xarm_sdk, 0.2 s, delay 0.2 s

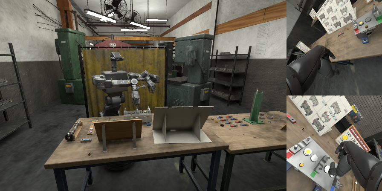R 565 -20 173, -3 -10 -99, 96 -26 0, 20, tips 17 22 106, 17 72 107, 6 43 74, -10 40 66, -22 39 60. L 402 270 227, 0 17 -99, -100 1 0, 25, tips 15 -19 125, 15 -74 126, 7 -44 74, -10 -40 66, -22 -39 60. Base. Camera 1598 -623 590, -81 53 -26, 55 84 -1
right.set_servo_cartesian([565.0, -20.2, 172.5, 180.0, 5.8, 74.7])
right.set_gripper_position(179)
right.move_thumb(16.8, 22.4, 106.5)
right.move_index(16.8, 71.8, 107.3)
right.move_middle(6.4, 43.4, 74.2)
right.move_ring(-9.5, 40.0, 65.6)
right.move_little(-21.7, 39.1, 59.8)
left.set_servo_cartesian([402.2, 270.3, 226.8, -179.8, 9.6, -90.3])
left.set_gripper_position(222)
left.move_thumb(14.7, -18.8, 124.5)
left.move_index(15.2, -73.9, 125.6)
left.move_middle(6.7, -44.0, 73.9)
left.move_ring(-9.8, -40.5, 66.2)
left.move_little(-21.5, -38.8, 59.5)
base.move(0.0, 0.0, 0.0)

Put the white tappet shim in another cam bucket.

right.set_servo_cartesian([537.9, -140.2, 181.9, 180.5, 6.0, 90.1])
right.set_gripper_position(184)
right.move_thumb(16.7, 21.8, 105.8)
right.move_index(16.8, 71.9, 107.2)
right.move_middle(6.4, 43.4, 74.3)
right.move_ring(-9.5, 40.0, 65.7)
right.move_little(-21.6, 39.1, 59.9)
left.set_servo_cartesian([402.1, 270.7, 226.9, -179.8, 9.6, -90.2])
left.set_gripper_position(221)
left.move_thumb(14.8, -18.8, 124.5)
left.move_middle(6.7, -44.0, 74.1)
left.move_ring(-9.9, -40.5, 66.2)
left.move_little(-21.3, -38.8, 59.6)
base.move(-0.1, 0.1, 0.0)
